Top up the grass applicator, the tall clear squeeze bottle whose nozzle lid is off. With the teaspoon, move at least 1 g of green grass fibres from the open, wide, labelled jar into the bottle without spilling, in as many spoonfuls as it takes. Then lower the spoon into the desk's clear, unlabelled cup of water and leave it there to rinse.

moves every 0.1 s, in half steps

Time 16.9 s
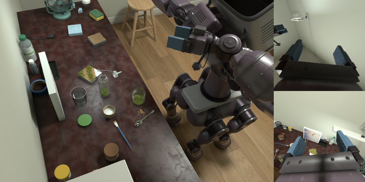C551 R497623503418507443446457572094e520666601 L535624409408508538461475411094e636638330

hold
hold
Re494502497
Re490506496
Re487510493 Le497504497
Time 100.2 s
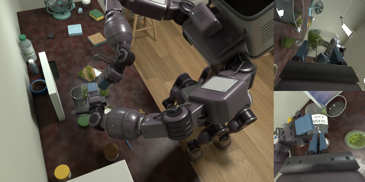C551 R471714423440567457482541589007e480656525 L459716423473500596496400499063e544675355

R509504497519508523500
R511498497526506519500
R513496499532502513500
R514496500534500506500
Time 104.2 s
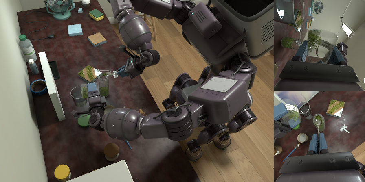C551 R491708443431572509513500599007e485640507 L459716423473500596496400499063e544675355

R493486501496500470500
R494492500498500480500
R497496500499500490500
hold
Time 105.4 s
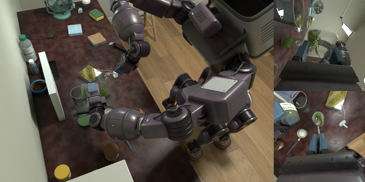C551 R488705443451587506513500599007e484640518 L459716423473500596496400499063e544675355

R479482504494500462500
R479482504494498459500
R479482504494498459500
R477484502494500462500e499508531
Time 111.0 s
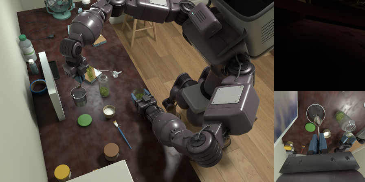C551 R447705426507600495561500580007e481655507 L514741438454514588411500454063e566683335

R501498499
hold
hold
R500498500
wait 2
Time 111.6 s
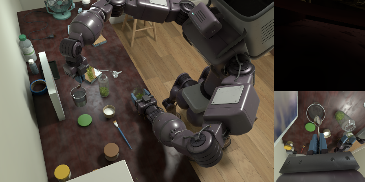C551 R447704426507600495561500580007e481655507 L514741438454514588411500454063e566683335

R499510501499500499500 L500500500500500500531
R496520501497500497500
R492538500494500494500
R489548500493500493500
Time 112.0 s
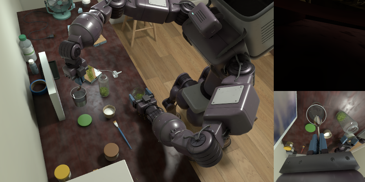C551 R446709426510599492560500580007e481657507 L514741438454514588411500454092e566683335

R487558501493500490500
R489556503493502493500
R493548501494500494500e497526497
R496538501
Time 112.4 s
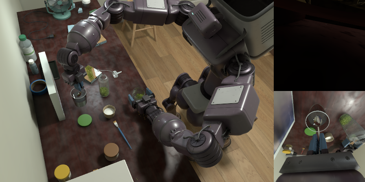C551 R444719426515598488561500579007e480665507 L514741438454514588411500454094e566683335

R496530501
R496532504
R494532503
R496528501
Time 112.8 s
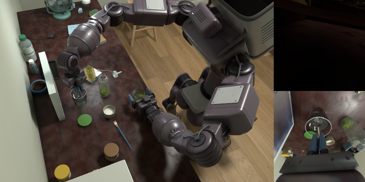C551 R443726426515598488561500580007e479668506 L514741438454514588411500454094e566683335

R499522501
R498516504
R499508501
hold
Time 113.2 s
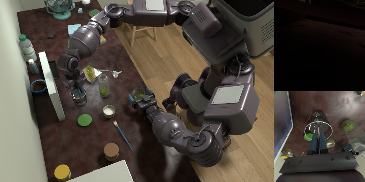C551 R442729427515598488560500580007e479670506 L514741438454514588411500454094e566683335

hold
hold
hold
hold
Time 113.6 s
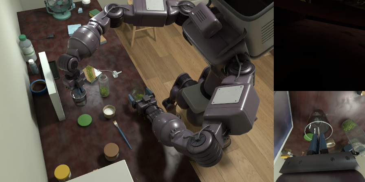C551 R442729427515598488560500580007e479670506 L514741438454514588411500454094e566683335

hold
R500500500
hold
hold
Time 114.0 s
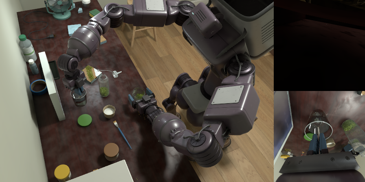C551 R442729427515598488560500580007e479670506 L514741438454514588411500454094e566683335

R500500500500500500512
hold
hold
hold
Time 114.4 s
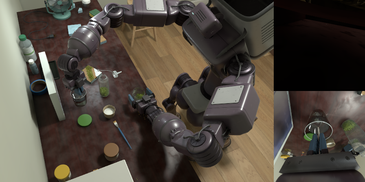C551 R442729427515598488560500580012e479670506 L514741438454514588411500454094e566683335

hold
hold
R500496500 L502500496
R500486500 L504498490
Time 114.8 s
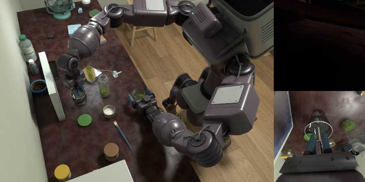C551 R442729427515598488560500580019e479670506 L514741438454514588411500454094e567683335

R499470501 L509496483
R497454503 L515494475
R499444501e501466501 L516494468
R501440499e503464500 L518494464
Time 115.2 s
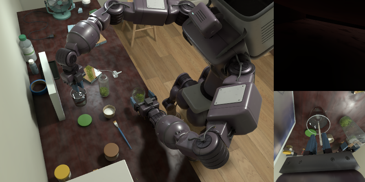C551 R442719427515598488561500580019e480666507 L517740432454514588411500454094e570680333

R509430492e504460496 L518490464
R517416483e507458493 L521480464
R525414479e507458490 L521466464
R522434482e507468490 L521450461
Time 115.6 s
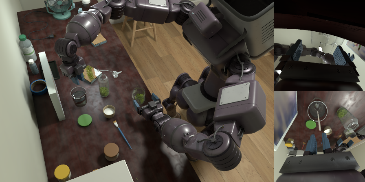C551 R446703424515598488561501580019e481658506 L521735425454514588411500454094e577674329

R513464490 L518448466
R504486496 L512458475
L507476487
L502488493
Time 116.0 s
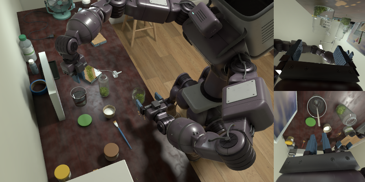C551 R447700423515598488561500580019e481655505 L523728420454514588411500454094e584666326

hold
hold
hold
hold
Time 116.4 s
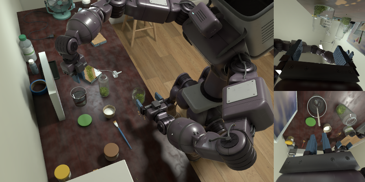C551 R447700423515598488561500580019e481655505 L523727420454514588411500454094e584665326

hold
hold
hold
hold
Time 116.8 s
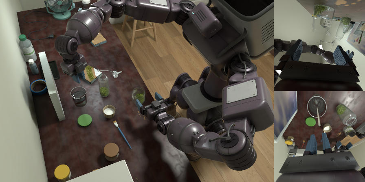C551 R447700423515598488561500580019e481655505 L523728420454514588411500454094e584665326

hold
hold
hold
hold
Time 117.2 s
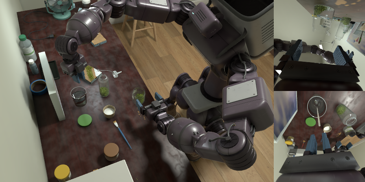C551 R447700423515598488561500580019e481655505 L523728420454514588411500454094e584665326

hold
hold
hold
hold
